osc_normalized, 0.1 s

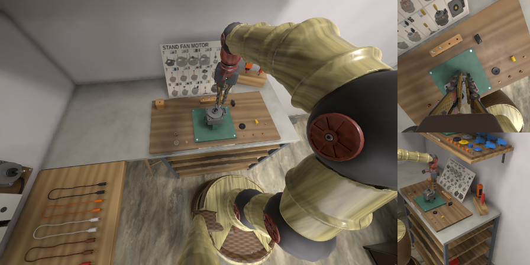R 501 97 172, -1 0 -100, -29 -96 0, 7. Camera 40 194 677, 47 2 -88, 3 -100 0

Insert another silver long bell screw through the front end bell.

[0.000, 0.000, -0.030, 0.000, 0.000, 0.000, 0.99]
